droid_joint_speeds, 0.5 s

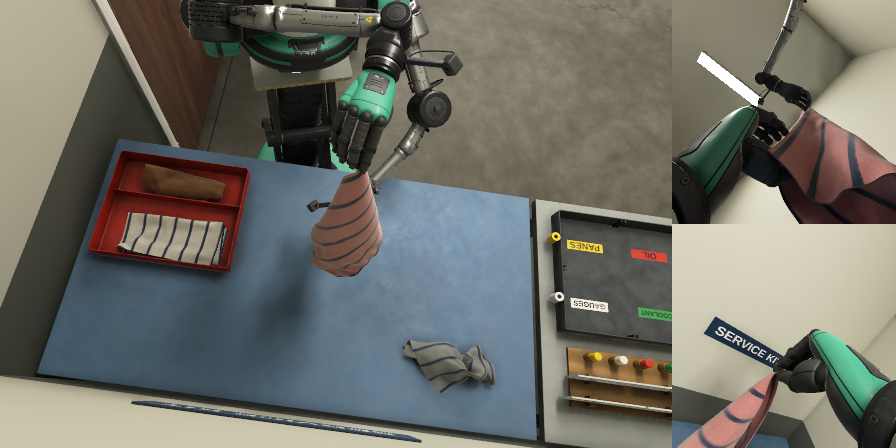R joints 137 0 -99 65 54 -98 80, 574 0 1457, 58 -33 -74, 64 -37 67, 0, tips 14 46 124, 22 52 126, 4 49 125, -13 47 122, -27 49 109. L joints 57 22 -85 75 -108 -97 132, 537 36 1173, 79 -7 60, 60 -6 -80, 45, tips 15 -17 124, 21 -77 126, 4 -77 125, -13 -77 121, -28 -80 110. Torso joints 326. Base. Camera 896 -146 2083, -34 13 -93, 19 98 7

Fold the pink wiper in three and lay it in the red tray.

[0.00, 0.00, 0.00, 0.00, 0.00, 0.00, 0.00, 1.00, 0.000, 0.000, 0.000, 0.000, 0.000, 0.000, 0.000, 0.000, 0.000, 0.000, 0.000, 0.000, 0.000, 0.000, 0.000, 0.05, 0.04, 0.03, 0.10, 0.03, 0.08, -0.04, 0.53, 0.000, 0.000, 0.000, 0.000, 0.000, 0.000, 0.000, 0.000, 0.000, 0.000, 0.000, 0.000, 0.000, 0.000, 0.000, 0.000, 0.000, 0.000, 0.000]
